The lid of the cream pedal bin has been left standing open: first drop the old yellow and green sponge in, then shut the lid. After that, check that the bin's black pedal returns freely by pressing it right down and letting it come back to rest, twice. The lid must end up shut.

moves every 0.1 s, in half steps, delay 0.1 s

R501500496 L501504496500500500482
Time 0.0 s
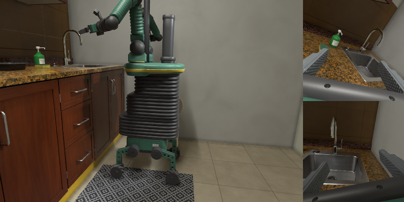C513 R453455761403507524520468593110e482406689 L398459577429507570566474570110e473408582

R501500496 L485510505498498498500
L459520518495496495500
L433532532490494492500
L415540541486494491500
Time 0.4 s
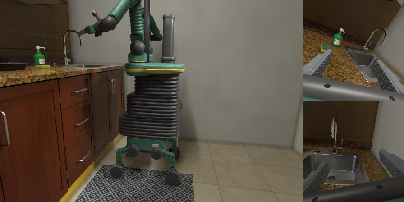C513 R453455761403507524520468593110e482406689 L392461579428511569565474572092e472408583

L406546545484492488500
L404546546484490488500
L404546546484490488500
L406546547484490488500
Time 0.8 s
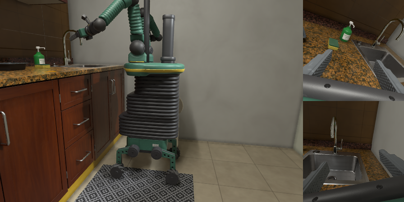C513 R453455761403507524520468593110e482406689 L370471591426525562558478578092e467408586

L406546545484490488500
L404546544484490488500
L404544544484490488500e471506493
L406544545484490488500e463510490
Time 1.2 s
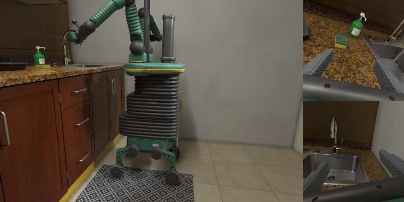C513 R453455761403507524520468593110e482406689 L352480600425536556553481583092e462409583

L406544545482490488500e453516490
L406544547482490488500
L404542546484488490500
L404542544484488490500
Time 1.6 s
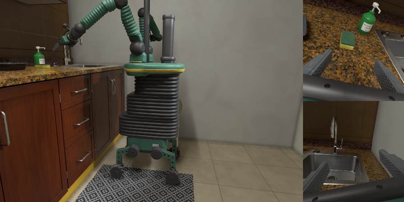C513 R453455761403507524520468593110e482407689 L333489610426549546546487588092e450414578

L406540545484490488500
L404540544484490488500
L406540545486490491500
L408540543486490491500
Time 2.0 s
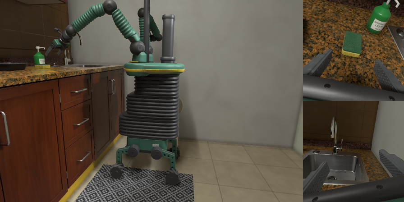C513 R453455761403507524520468593110e482407689 L313498620428560536540493591092e432421585

L422534538485490493500
L440524530487492495500
L464514516
hold
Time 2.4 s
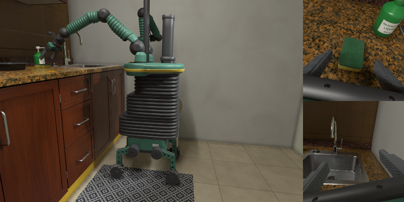C513 R452455762403507524520469593110e482407689 L298504628431567527535499594092e418430603

hold
hold
hold
L487522501498500500500
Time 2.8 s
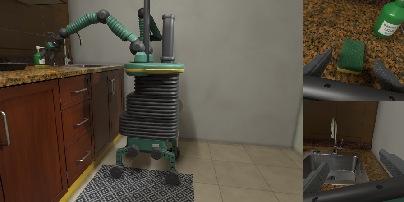C513 R453455761403507524520468593110e482407689 L297505628430566526535500594092e417431605

L472540506
L461554510
L457556509500498500500
L463550508
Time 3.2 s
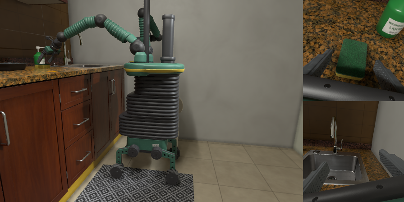C513 R453455761403507524520468593110e482407689 L290513630431567526535500594092e412438607

R503500497 L474538506
L487520501
L497508497
hold
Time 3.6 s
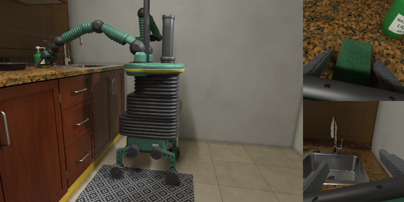C513 R452455761403507524520468593110e482407689 L285519632430567525534500594092e406447609

L503502497500500500460
L502502498500500500460
L502502498500500500460
hold
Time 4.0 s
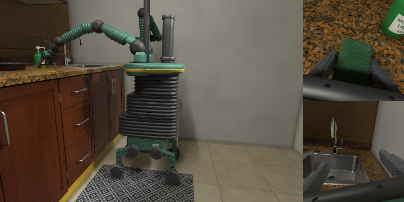C513 R453455761403507524520468593110e482407689 L285519632430567525534500594064e406447609

hold
hold
L501504496
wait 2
L513476499
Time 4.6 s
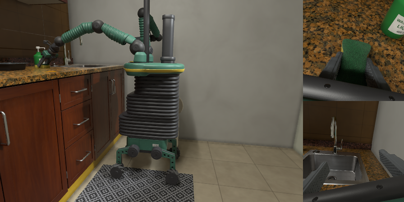C513 R453455761403507524520468593110e482407689 L285519632430567525534500594048e406447609

L528448504500502500500
L553432512500506500500
L576434517500512500500
L595452523502520500500
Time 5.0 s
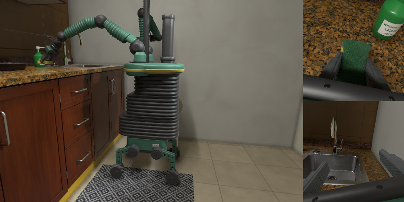C513 R452455761403507524520468593110e482407689 L293508634431567527537501593048e411439609

L606472528502526500500
L612484529502528500500
L614488530502530500500
L612490531502530500500
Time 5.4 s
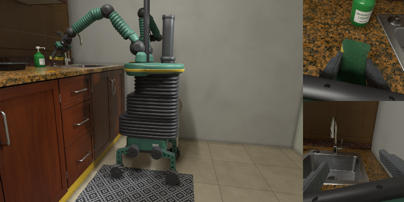C513 R453455761403507524520468593110e482407689 L314502640435566539552501585048e425423601

L606490530502528500500
L589492524502524500500
L566496517502518500500
L537500508
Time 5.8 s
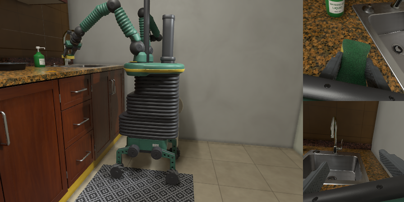C513 R453455761403507524520468593110e482407689 L334499646442564550566501575048e437416594

hold
hold
hold
L503502497
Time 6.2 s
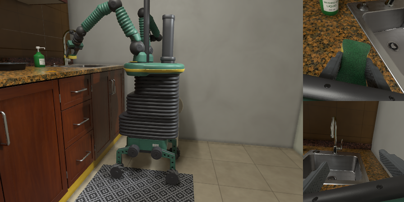C513 R453455761403507524520468593110e482407689 L336499647444564552568501573048e439415594

hold
Re506494528
Re499496533
Re498496534
hold
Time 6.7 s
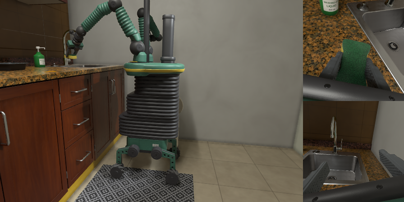C513 R453455761403507524520468593110e479407691 L336499647444564552568500573048e439415594

hold
hold
B498500497
B491502489
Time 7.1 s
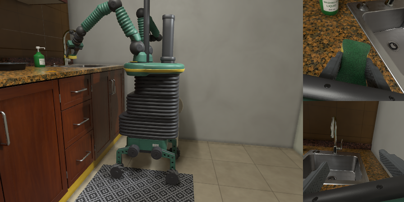C513 R453455761403507524520468593110e478407691 L336499647444564552568500573048e439415594

B481505476
B471508463
B462511451
B454514441
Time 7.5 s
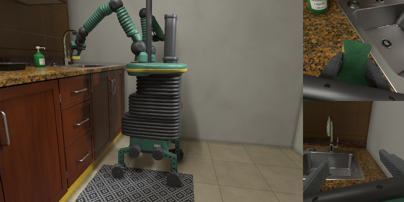C513 R467455762405507530527468591110e488407689 L343499655448565556573500568048e443414595

B449516434
B445516429
B443517426
B444517427
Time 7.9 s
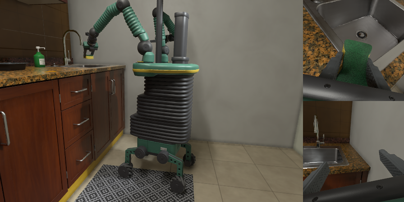C513 R510455754413507548544468584110e516407679 L368499674460565565585500553048e453414596

B447517430
B451515436
B456513444
B464510454
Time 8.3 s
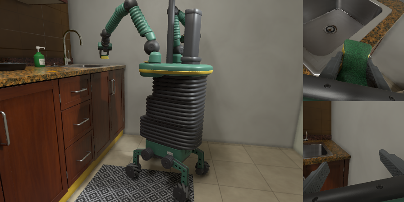C513 R554455737425507566561468573110e543407663 L398499689474564572594500533048e464415595

B474507466
B484504479
B494501490
B497495491
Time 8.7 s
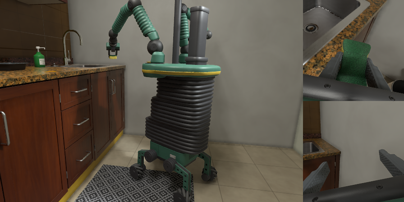C513 R575455724433507574568468566110e556407652 L414498694482564575597501523048e470415593

B493487481
L504502501500502500500 B486479467
B480472454
B475466443
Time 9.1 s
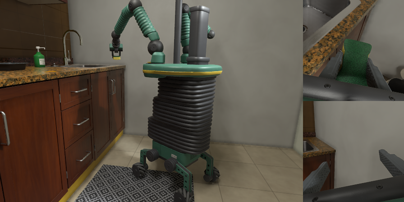C513 R585455725437508578572468561110e566406653 L424500704488564575599499516048e475415600

L507498497 B471462435
B469459429
B468458427
B468458427
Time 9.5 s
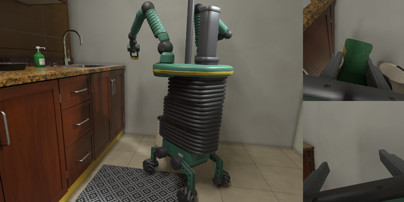C513 R629455719453507588583468546110e595406652 L467499730502565576600500497048e495415617

B469459429
B471462435
B475467444
B480473453
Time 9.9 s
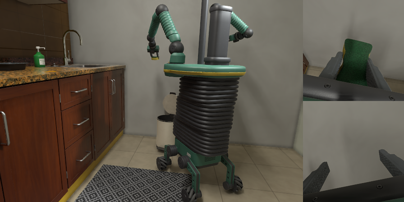C513 R673455703473508596591468528110e626406644 L516500748519565574597500476048e521414631

B485479465
B491487478
hold
hold
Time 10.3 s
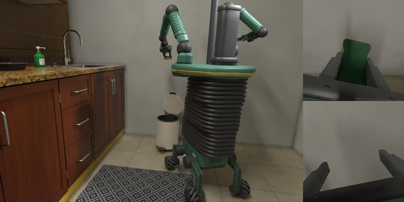C513 R696456689484507598593469517110e641406637 L545499752526565572594501465048e536414636

hold
hold
hold
hold
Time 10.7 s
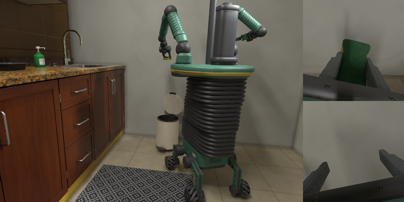C513 R693455689484507599593468517110e641406637 L543499752527564572594500465048e535414636

hold
hold
hold
hold
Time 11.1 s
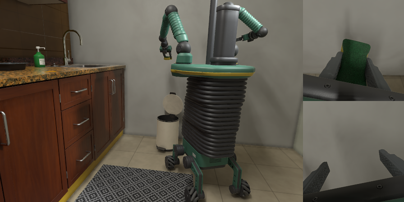C513 R695455689484507598593468517110e642406637 L544499752527565572594500465048e536414636

hold
R498504498 L499506496
R498518498e507516497 L499520496e500522510
R497532495e505534497 L499534496e502540509
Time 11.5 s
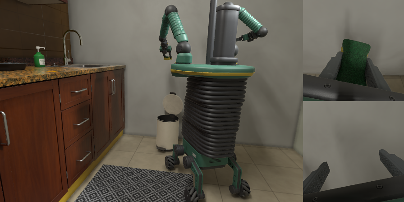C513 R695456689484507599593468517110e642406637 L544500752527564572594500465048e536414636

R497538495e502544498 L499540496e503548507
R498532498e504538499 L498532498e502540509
R498518498e506522499 L498518498e502526509
L499506496
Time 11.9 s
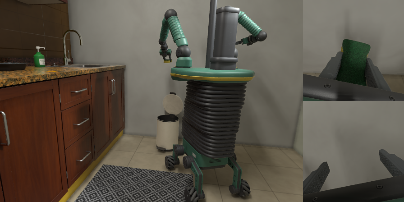C513 R694463689484507598593468517110e642414637 L544507752527565572594500465048e536422636

L499500496
hold
hold
L499530496
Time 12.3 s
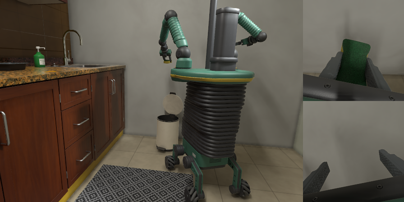C513 R694464689484507599593468517110e642415637 L544508752527564572594500465048e536422636

L499564496
L497594495
L497602497
L497590493e406574528
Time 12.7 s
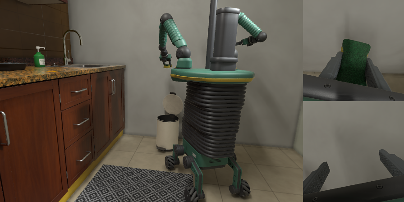C513 R695464689484507598593468517110e642415637 L544522752527565572594500465048e527428640

L500570492e464546535
L502560492
L501560496
L498580498
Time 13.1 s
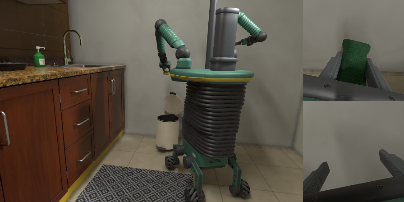C513 R694464689484507599593468517110e642415637 L544537751527564572594500465048e518437646

L497602497
L495612497
L495612497
L497612495
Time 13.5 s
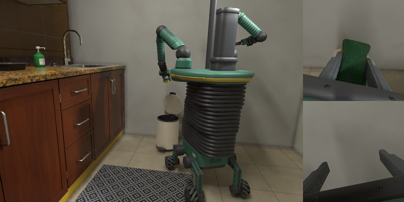C513 R694464689484507598593468517110e642415637 L544559751527564571593500464048e521446659

L499612496
L498612498e497598549
L498612498e497602540
L497612495
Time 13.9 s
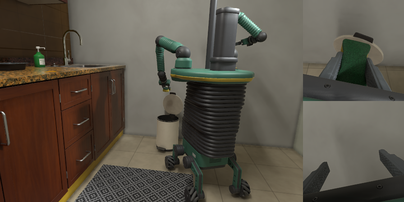C513 R695464689484507598593468517110e642415637 L544583751527564571593500464048e520464670

L499612496
L498612498
L498610498
L498610498
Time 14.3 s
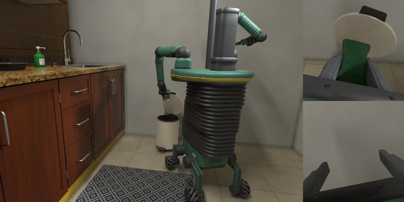C513 R694464689484507598593468517110e642415637 L544607751527565571593500464048e520487675

L498610498
L499610496
L499602496
L497582497
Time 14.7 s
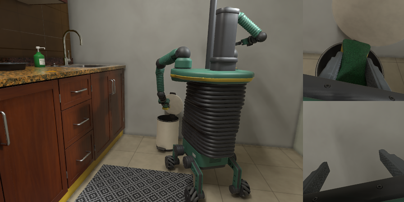C513 R694464689484507598593468517110e642415637 L544631750527564571593500464048e522511674

L496558499
L496528499
hold
L498498500500498500500
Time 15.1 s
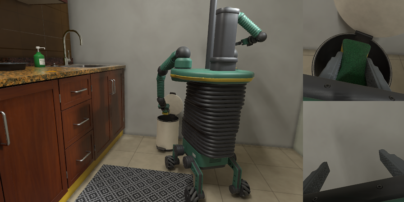C513 R694464689484507598593468517110e642415637 L544642750527564572593500464048e526525670

hold
hold
R505498497496500499500 L507498508
R515494499488500497500 L516498520496500501500
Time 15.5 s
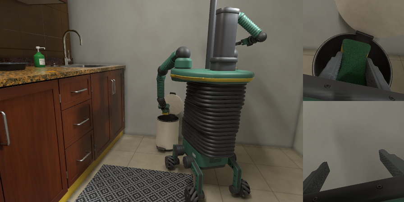C513 R695464689484507598593468517110e642415637 L544642750527565572594500465048e526525670

R520492502484500497500 L523500528493500503500
R520492502485500495500e496500491 L524500530491498504500
R514492501491500496500 L524500528
L521496525493500503500
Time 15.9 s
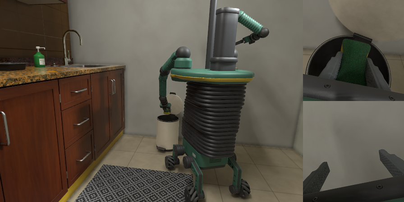C513 R699462690484518597592468521110e641415637 L549642756525569568594500466048e531526672

R501498496 L515498516
R499500496500500500500
L500498498
R497498495
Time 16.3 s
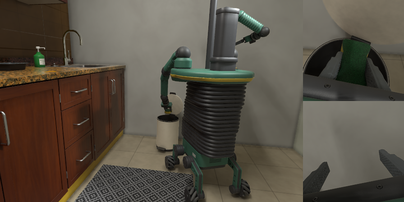C513 R700462690484519597592468521110e640415636 L551642760525571567594500465048e535527673

hold
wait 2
R497498495 L501496494
R497498493 L504494493
hold
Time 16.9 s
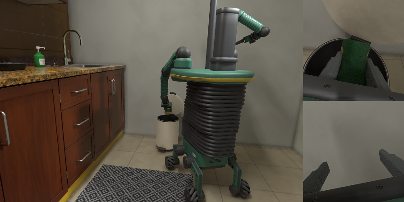C513 R699462690484519597592468521110e640415636 L551642759525570567594500465048e535527673

hold
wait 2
L498498498
hold
L501498496
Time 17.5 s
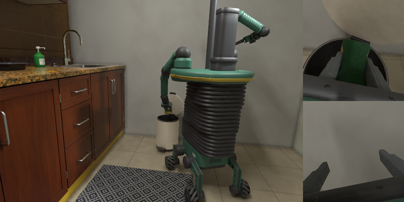C513 R699462690484519597592468521110e640415636 L551642759525570567594500465048e534526673

hold
hold
hold
L500498498500500500532
hold
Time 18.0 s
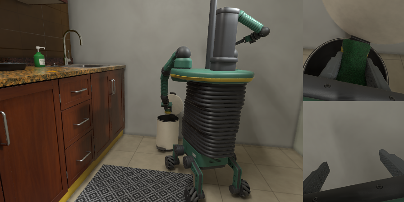C513 R699462690484519597592468521110e640415636 L551642759525570567594500465048e534526673

hold
hold
hold
hold
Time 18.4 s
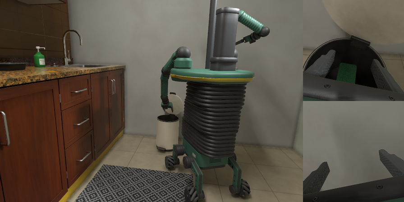C513 R699462690484519597592468521110e640415636 L551642759524571567594500465080e535527673

hold
hold
hold
R511518513497504503500e515498487 L502472500500500500460
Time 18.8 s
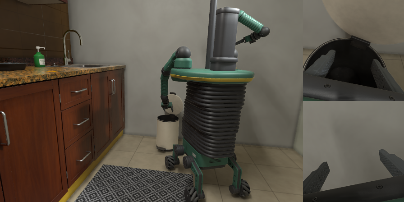C513 R699462690484519597592468521110e640415636 L551642759524571567594500465080e535527673

R526538528493506505500e528496476 L505446505502500500460
R538554543490508508500e545494471 L507428508502500498460
R544564551488510510500e560494479 L508424508502500498460
R544572559488512510500 L508420510502500498460
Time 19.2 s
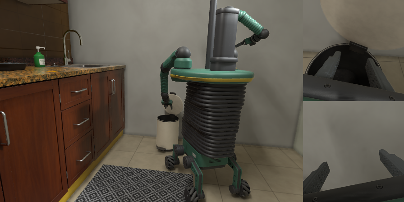C513 R704469696487522597594472519110e645414633 L552633761524570567594500466049e532516677

R541574562486514509500 L510422510500500498465
R535574565485514511500 L508422512500502498500
R530572566485514511500 L508422512502502498500
R524574569485514511500 L508422510
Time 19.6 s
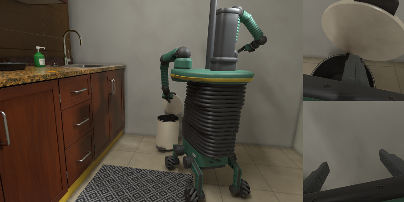C513 R713484709492530595597481514110e658414632 L554617763525569568594500466000e531500680

R519572570483514511500 L510422510502500498500
R513570572483514511500 L508422512
R506568575485514511500 L508426512502502498500
R498566573485514511500 L506436510
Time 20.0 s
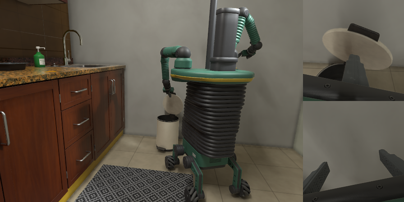C513 R718500725497540592599491507110e670416636 L555600766525568569594500466000e532485680

R493560568486514509500 L505450505
R492548556488510508500 L502470502
R493534539490508506500
R495516521
